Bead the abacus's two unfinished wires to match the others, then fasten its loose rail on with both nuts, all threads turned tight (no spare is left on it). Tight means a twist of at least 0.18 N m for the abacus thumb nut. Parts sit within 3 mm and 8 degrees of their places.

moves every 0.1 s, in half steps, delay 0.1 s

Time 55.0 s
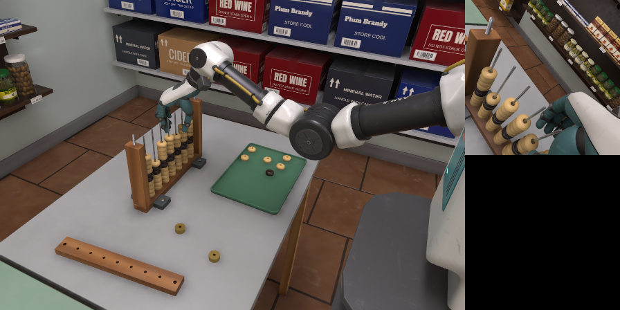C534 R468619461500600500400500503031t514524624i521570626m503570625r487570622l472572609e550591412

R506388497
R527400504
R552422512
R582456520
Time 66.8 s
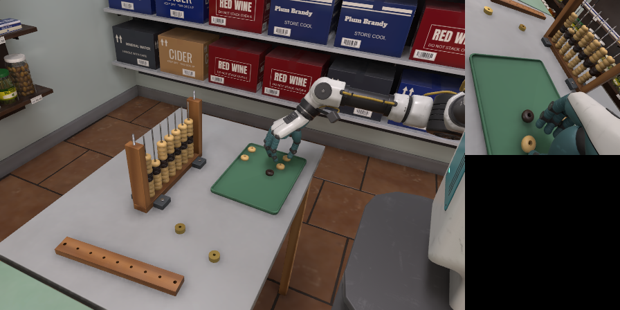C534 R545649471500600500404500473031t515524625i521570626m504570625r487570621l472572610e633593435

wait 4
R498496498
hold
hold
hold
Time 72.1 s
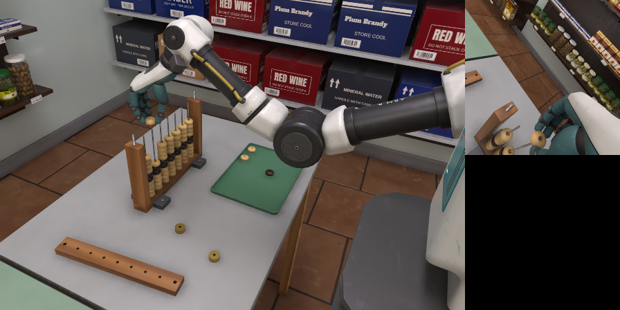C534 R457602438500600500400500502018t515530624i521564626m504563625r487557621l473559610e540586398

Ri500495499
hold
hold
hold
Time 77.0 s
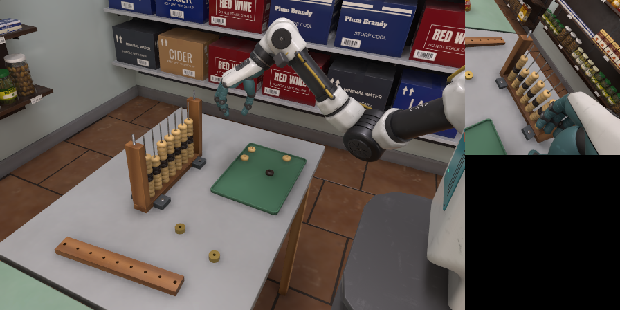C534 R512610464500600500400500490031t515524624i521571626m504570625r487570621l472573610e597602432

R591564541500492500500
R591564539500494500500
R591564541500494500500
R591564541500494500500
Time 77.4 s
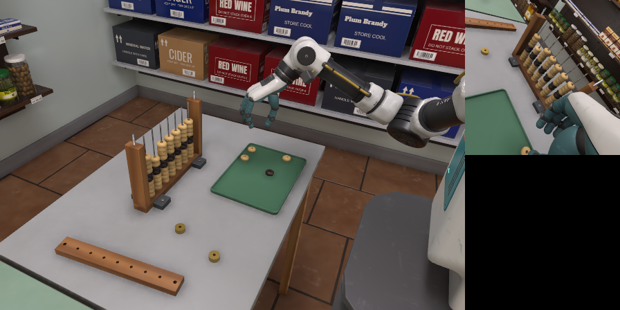C534 R530623472500600500401500486031t515524624i521571626m504570625r487570621l472573610e623592439

R589566541500494500500
R584570538500494500500
R569578528500494500500
R550582521500494500500
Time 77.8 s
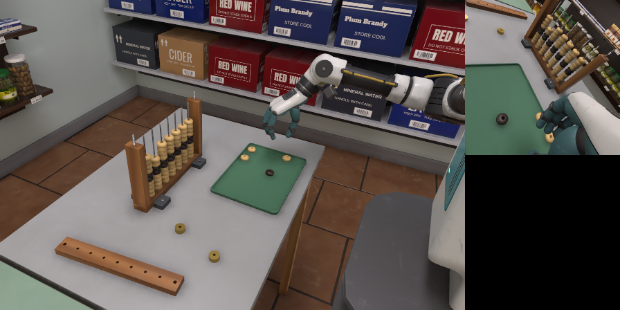C534 R547637480500600500402500481031t515524624i521571626m504570625r487570621l472573610e636582441

R525572508500494500500
R510552502
R500526498
hold
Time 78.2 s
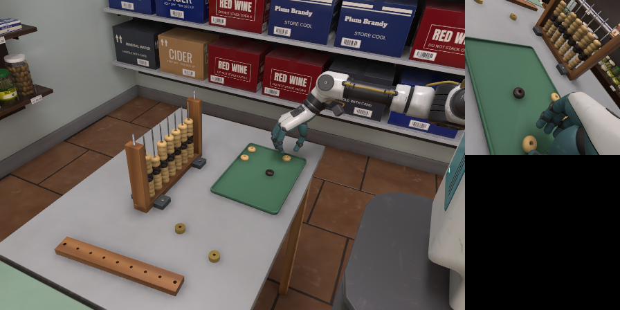C534 R551649482499600499402499478031t515524624i521571626m504570625r487570621l472573610e634587439

hold
hold
hold
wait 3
R498506500
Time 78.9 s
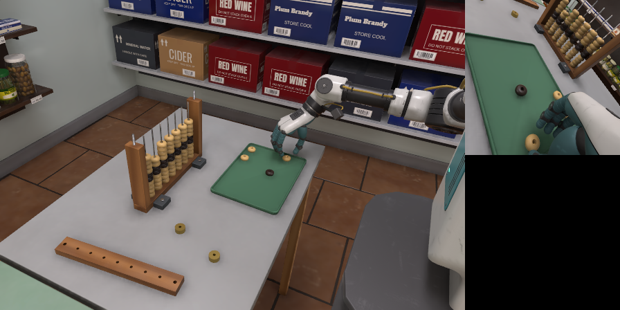C534 R551650482500600500402500478031t515524624i521571626m504570625r487570621l472573610e633589438

R498518500500498500500
R498526500500498502500
R498524500
R498514498
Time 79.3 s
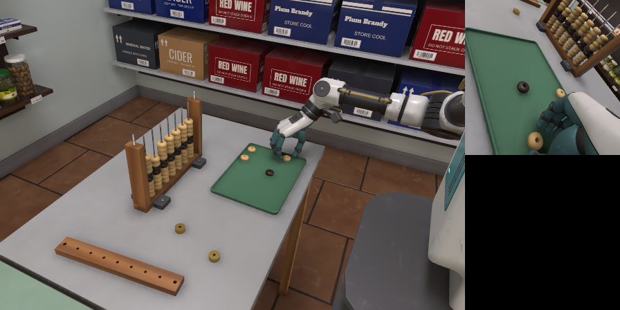C534 R551655483499600500403499478031t515524624i521571626m504570625r487570621l472573610e631593436

hold
R500498498
Rt500506500i500494499m500494500r500495500l500495500
Rt500510500m500490500r500490500l500490500
Rt500505500i500494500m500495500r500495500l500495499
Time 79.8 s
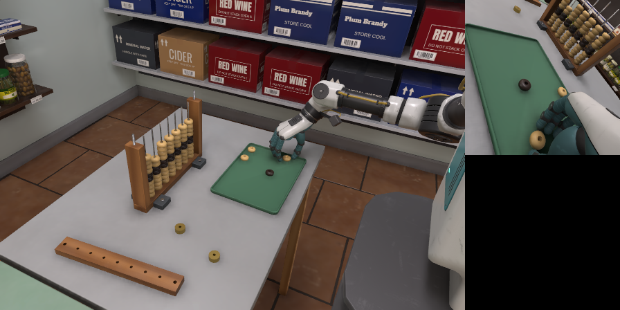C534 R551656483499600500403499478026t515526624i521567625m504567625r487567621l472570610e630593436

Rt500504500i500496500m500495500r500495500l500495499
Rt500502499i500499500m500499500l500497500
Rt500507498i500498499m500498499r500497500
Rt501512497i500496499
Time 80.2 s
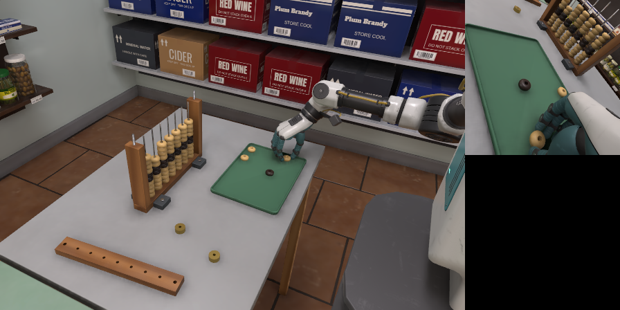C534 R551655483499600500403499478020t515529625i521565626m504563626r487561622l472563609e630593436

Rm500498499
Ri500494498m500496499r500499500l500499500
Ri500493498l500498500
Rt500510497m501495499r500499500
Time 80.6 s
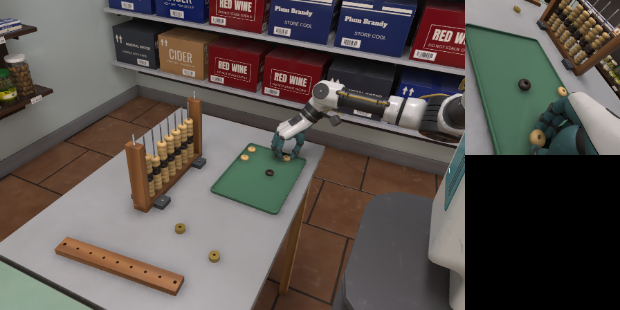C534 R551656483499600500403499478018t516531624i521565625m503562625r487559621l472561609e630593436

Rm501496499
hold
hold
R499482496
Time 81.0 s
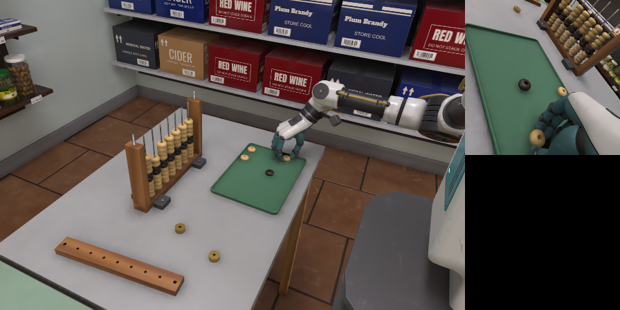C534 R551656483499600500403499478017t515531624i522565625m504562626r487559621l472560609e630593436

R497462496
R487432492502500498500t501508498
R471414484502502498500t500507499i499495499m500497499
R448406473500504498500
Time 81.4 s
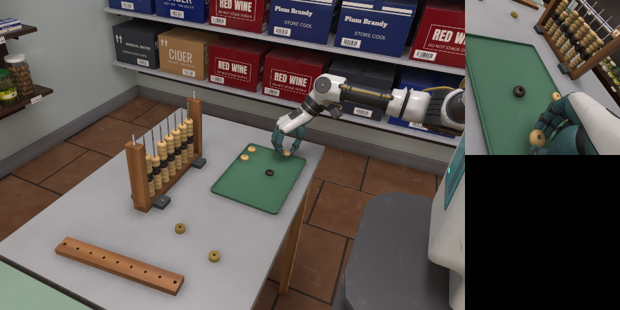C534 R550648482500600500403500478018t515531624i522565625m504562626r487559621l472560609e632590438

R428414464500506500500
R415420458500508500500t501508498
R411424457500508500500
R411424457500508500500
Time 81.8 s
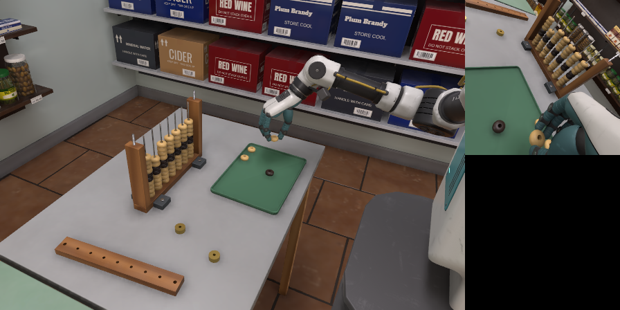C534 R534630475500600500402500483018t515531625i521565625m504562626r487559621l472560609e623593438

R413424456500506500500
R412422454500506500500
R412424454500506500500
R413424456500506500500
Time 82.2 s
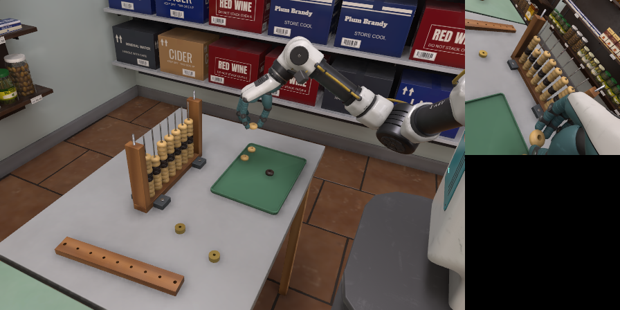C534 R517616467500600500401500487018t516531625i521565625m504562626r487559621l472560609e601601433

R413424456500508500500
R412426454500508500500
R410432453500508500500
R406440451502506500500
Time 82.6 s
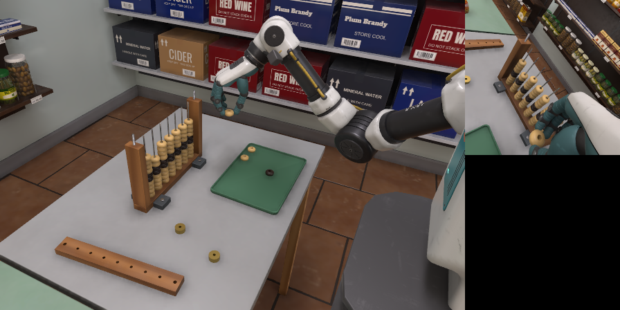C534 R502604459500600499400500492018t516531625i521565625m504562626r487559621l472560609e581602427

R402450450502506500500
R399464446502506500500
R397476446500508500500
R395486445500508500500t500509497i499494498
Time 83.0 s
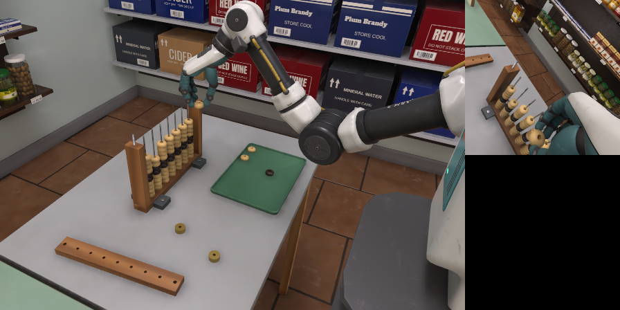C534 R480595449500600500400500497018t516531625i521565625m504562626r487559621l472560609e552594411

R395492445502508500500t500510497i499493498
R401506448502506502500m500496498
R415522456502506502500
R445534472
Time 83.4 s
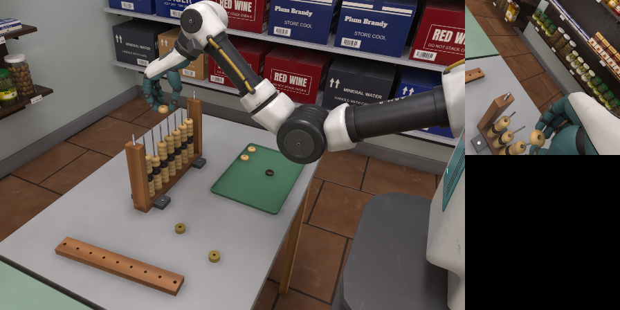C534 R463596440501600500400501501018t515531624i521565625m504562625r487559621l472560609e542587402

R478536487m501497499
R497526496
Rt500507498i500495498m501498499
hold
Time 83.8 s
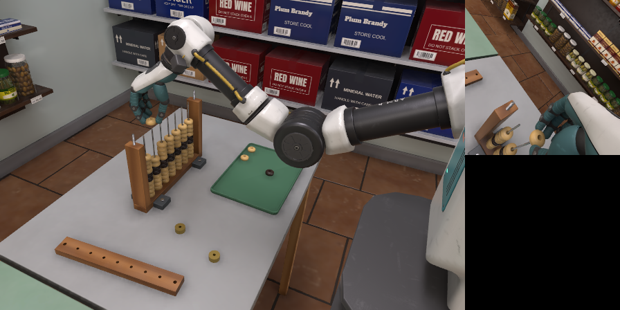C534 R458602438500600500400500502018t515531624i521565625m504562625r487559621l472560609e540587398

Ri500495499
hold
hold
hold
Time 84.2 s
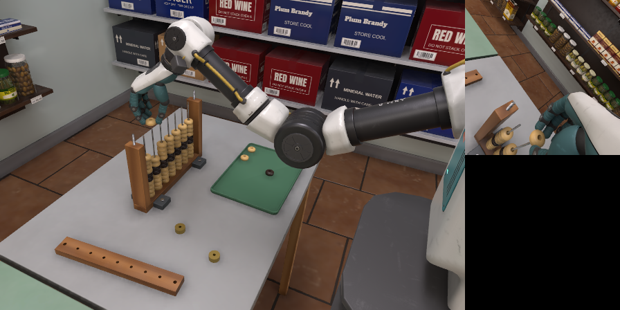C534 R458602438500600500400500502018t515530624i521565625m504562625r487559621l472560609e540587398

hold
R504496497
hold
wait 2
R500508498
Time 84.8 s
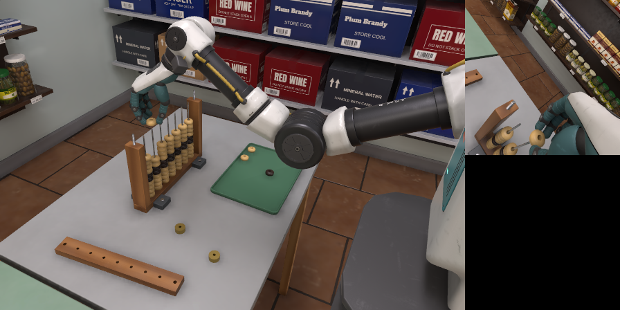C534 R458602438500600500400500502018t515530624i521565625m504562625r487559621l472560609e540587398

R500520498
R502526498
R502524498
R502530498
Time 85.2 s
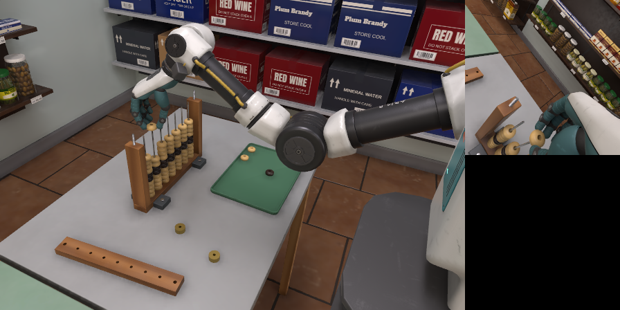C534 R458606438500600500400500502018t515530624i521565625m504562625r487559621l472560609e541588398

R502544498
R501562496
R501572496t501505499i500496499
R501568496t500502500i500499500m500499500
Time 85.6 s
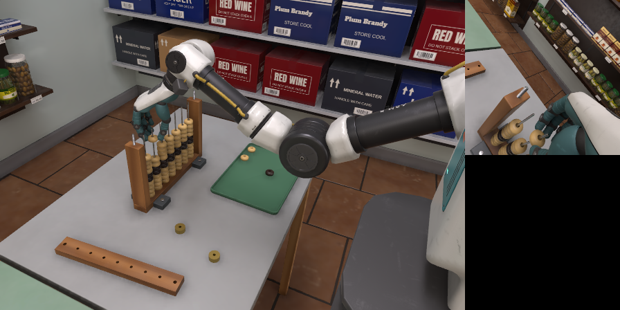C534 R458616438500600500400500502018t515530624i521565625m504563625r487559621l472560609e543592397

R502552498t500499500i500501500m500501500r500501500l500501500
R502528498t500497500i500503500m500503500r500504500l500504500
Rt500495500i500505500m500505500r500506500l500506500
Rt500494500i500506500m500507500r500510500l500511500
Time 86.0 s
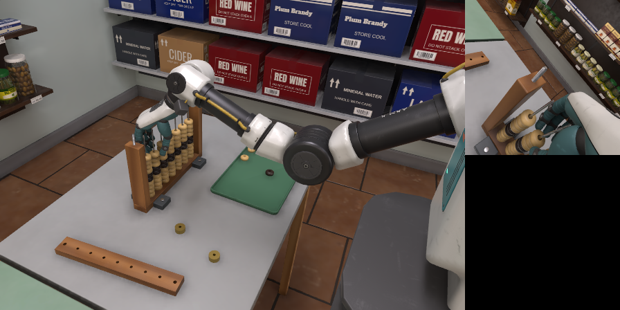C534 R458625438500600500400500502025t515527624i521568626m504566625r487562621l472564609e545595396

Rt500496500i500502500m500505500r500508500
Ri500499500m500502500
R499486496
R499470496
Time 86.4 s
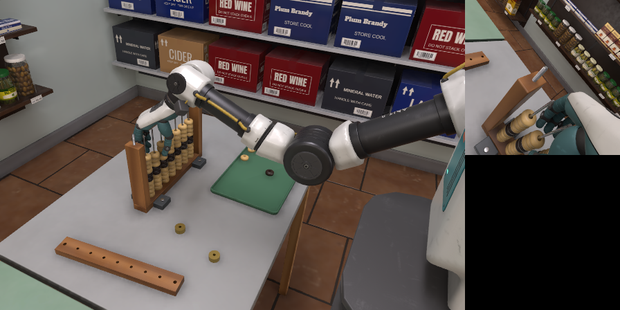C534 R458625438500600500400500502031t515524624i521570626m504570625r487570621l472572609e545595396

R499442496
R502412498
R502388498
R502376498
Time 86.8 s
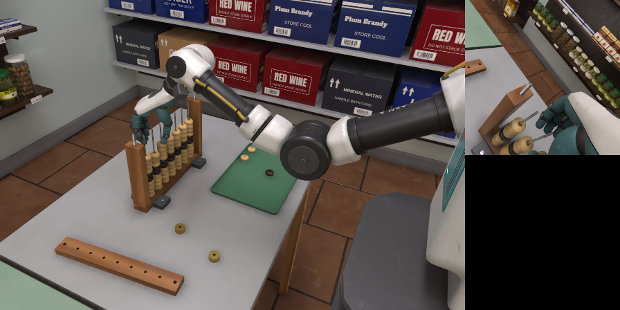C534 R458614438500600500400500502031t515523624i521570626m504570625r487570621l472572609e544593397

R515390506500508500500
R536418523500522500500
R558456540500536500500
R570482546498542500500
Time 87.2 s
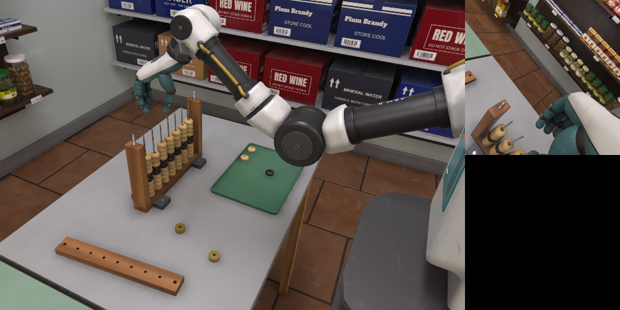C534 R462595441500600500401500511031t515523624i521570626m504570625r487570621l472572609e540586399

R572496548500542498500
R570500548500542498500
R570500548500542498500
R571500546500544500500
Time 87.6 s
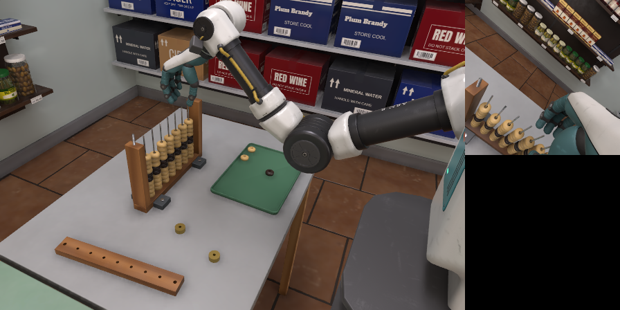C534 R476594451500600500408500539031t515523624i521570626m504570625r487570621l472572609e546593402

R571502546500544500500
R569506544502542500500
R565512543500542498500
R560520540500542498500
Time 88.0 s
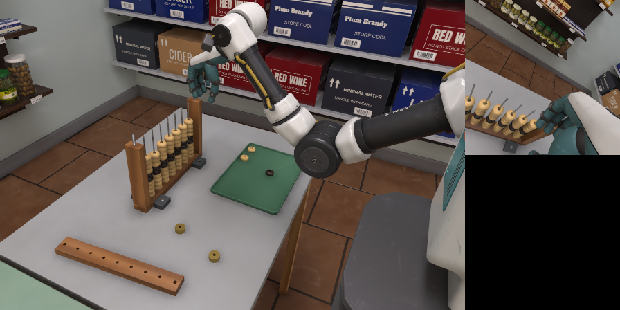C534 R489596460499600500423500563031t515523624i521570626m504570625r487570621l472572609e553598406

R556528538500544498500
R552536535502544500500
R547546531502542500500
R545554528502542500500
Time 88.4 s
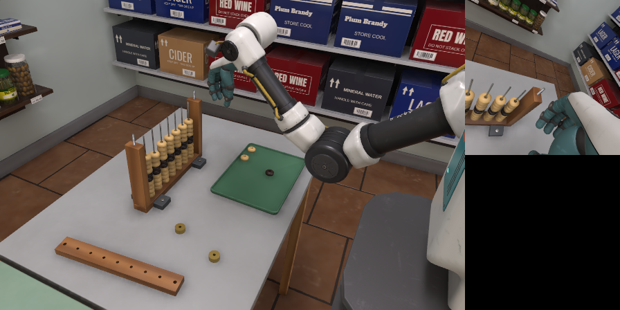C534 R501603469499600500447500585031t515523624i521570626m504570625r487570621l472572609e562604408

R540562524500542498500
R536568523500542500500
R533572521500542500500
R535574521500544500500
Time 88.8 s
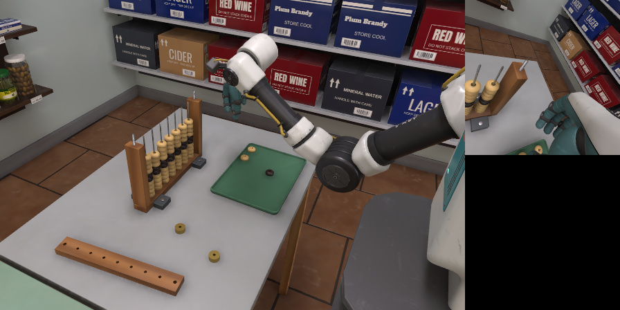C534 R508617474500600500473500596031t515523624i521570626m504570625r487570621l472572609e568610407

R535572519500544498500
R533572519502542498500
R531574518502542500500
R529574516502542500500
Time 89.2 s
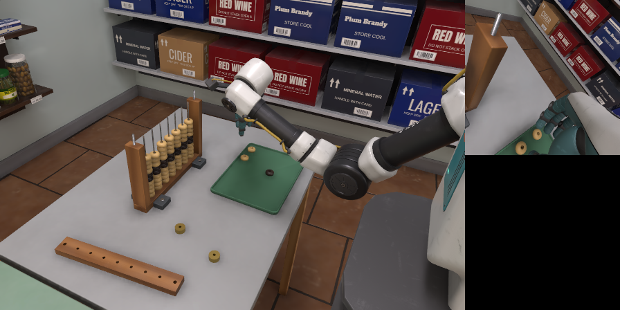C534 R514630478500600500498500600031t515523624i521570626m504570625r487570621l472572609e571612406

R524574513500542500500
R515572508500540500500
R508562503500534500500
R504548499500526500500
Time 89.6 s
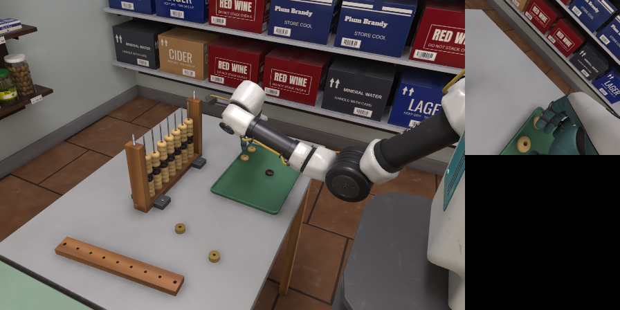C534 R518646481500600499528501596031t515523624i521570626m504570625r487570621l472572609e571612405

R502526498502516500500
R500508498502508500500
hold
hold
